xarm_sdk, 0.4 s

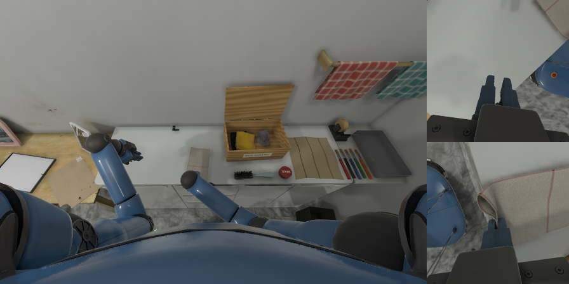R 379 93 25, 27 -2 -96, 96 -5 27, 3. L 451 358 189, 26 -18 -95, -82 -56 -12, 13. Base. Head 0 58. Camera 99 0 882, 53 0 -85, 0 -100 0
right.set_servo_cartesian([378.7, 92.6, 24.7, 164.5, 0.1, 86.8])
right.set_gripper_position(26)
left.set_servo_cartesian([451.1, 357.7, 188.9, -172.8, -16.7, -58.0])
left.set_gripper_position(116)
base.move(0.0, 0.0, 0.0)
head.move(0.1, 57.9)

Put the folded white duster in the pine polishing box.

right.set_servo_cartesian([398.6, 90.9, 73.4, 160.3, -0.7, 86.8])
right.set_gripper_position(0)
left.set_servo_cartesian([451.4, 357.9, 188.8, -172.9, -16.7, -58.1])
base.move(0.0, -0.1, 0.0)
